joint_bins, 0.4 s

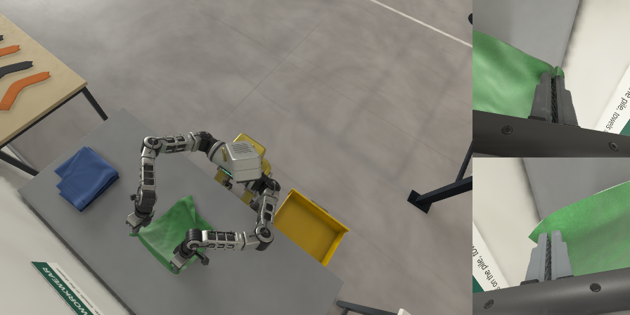R joints 122 26 -96 75 87 -81 -40, 602 -137 1057, 61 -1 -79, -79 2 -61, 3. L joints 119 23 -91 73 84 -82 -41, 605 111 1055, 62 -1 -79, 79 -2 62, 4. Torso joints 241. Base. Camera 507 267 2217, -37 -21 -91, -61 79 6

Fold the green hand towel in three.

130 129 129 131 129 126 129 0 130 129 129 130 129 126 129 0 128 128 128 128
